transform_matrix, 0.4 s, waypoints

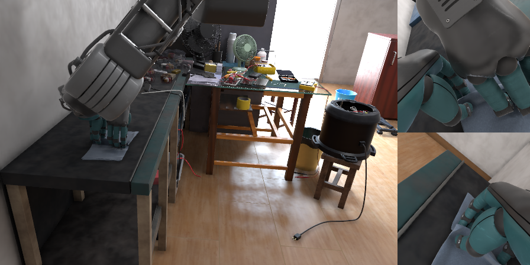R 291 7 639, 0 0 -100, -3 100 0, 9, tips 16 40 122, 21 63 124, 4 65 124, -13 63 122. L 371 2 639, 0 -1 -100, -3 100 -2, 9, tips 15 -39 122, 21 -63 124, 4 -64 124, -12 -62 122. Base. Camera 57 886 1097, -1 -91 -42, -100 -2 6
right matrix: -1.000 -0.027 0.002 0.291 -0.027 1.000 0.002 0.007 -0.002 0.002 -1.000 0.639; gripper: 0.009; thumb: 0.016 0.040 0.122; index: 0.021 0.063 0.124; middle: 0.004 0.065 0.124; ring: -0.013 0.063 0.122
left matrix: -1.000 -0.028 0.005 0.371 -0.028 0.999 -0.015 0.002 -0.004 -0.015 -1.000 0.639; gripper: 0.009; thumb: 0.015 -0.039 0.122; index: 0.021 -0.063 0.124; middle: 0.004 -0.064 0.124; ring: -0.012 -0.062 0.122
base: 0.000 0.000 0.000

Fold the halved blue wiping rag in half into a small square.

right matrix: -1.000 -0.027 0.001 0.289 -0.027 1.000 -0.004 0.006 0.000 -0.004 -1.000 0.643; gripper: 0.047; thumb: 0.015 0.014 0.124; index: 0.021 0.079 0.126; middle: 0.004 0.079 0.126; ring: -0.013 0.078 0.122
left matrix: -1.000 -0.028 0.004 0.370 -0.028 1.000 -0.011 0.003 -0.004 -0.011 -1.000 0.643; gripper: 0.046; thumb: 0.015 -0.015 0.124; index: 0.021 -0.078 0.125; middle: 0.004 -0.077 0.125; ring: -0.012 -0.077 0.122
